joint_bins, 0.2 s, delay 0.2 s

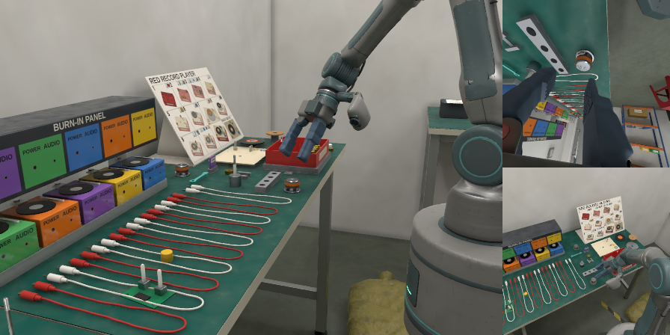R joints 31 10 128 48 55 -121, 440 -75 91, 30 52 -80, -84 54 3, 50. Torso joints 18. Base. Camera 272 995 382, 26 -92 -29, -96 -27 -1

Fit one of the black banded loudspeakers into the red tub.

127 132 130 132 125 122 141 128 128 128 128
